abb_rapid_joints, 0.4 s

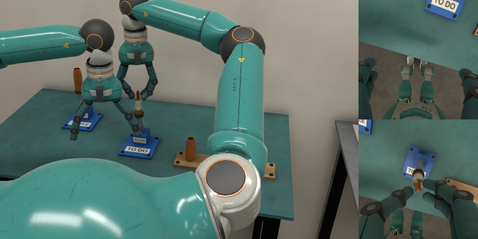R joints 141 48 -88 74 -65 96 -40, 559 -66 1019, -1 0 -100, 12 -99 0, 14, tips 0 -16 145, 12 15 147, -12 14 146. L joints 133 47 -69 106 -68 98 2, 409 5 993, 0 0 -100, 0 -100 0, 126, tips 0 75 145, 12 -74 147, -12 -74 147. Torso joints 361. Base. Camera -417 -122 1502, 86 -5 -50, -5 -100 1
T_ROB_R: MoveAbsJ [140.9,47.8,-87.8,74.0,-64.7,96.3,-40.3], vmax, fine, tool0;
T_ROB_R: g_MoveTo 13.5;
T_ROB_R: Set_thumb [0.0,-16.0,145.2];
T_ROB_R: Set_index [11.5,14.9,147.1];
T_ROB_R: Set_middle [-11.5,14.2,146.4];
T_ROB_L: MoveAbsJ [133.0,46.6,-69.1,105.8,-68.1,97.5,1.5], vmax, fine, tool0;
T_ROB_L: g_MoveTo 126.1;
T_ROB_L: Set_thumb [0.0,75.1,145.4];
T_ROB_L: Set_index [11.5,-74.0,146.6];
T_ROB_L: Set_middle [-11.5,-74.0,146.6];
Set_torso [360.8];
Set_base [0.0,0.0,0.0];

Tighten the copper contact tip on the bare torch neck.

T_ROB_R: MoveAbsJ [138.1,47.7,-83.5,73.4,-67.6,98.6,-81.6], vmax, fine, tool0;
T_ROB_R: g_MoveTo 13.7;
T_ROB_R: Set_thumb [0.0,-16.5,145.2];
T_ROB_R: Set_index [11.5,14.3,146.9];
T_ROB_R: Set_middle [-11.5,14.3,145.7];
T_ROB_L: MoveAbsJ [132.8,46.6,-69.2,105.8,-68.2,97.4,1.5], vmax, fine, tool0;
Set_torso [361.8];
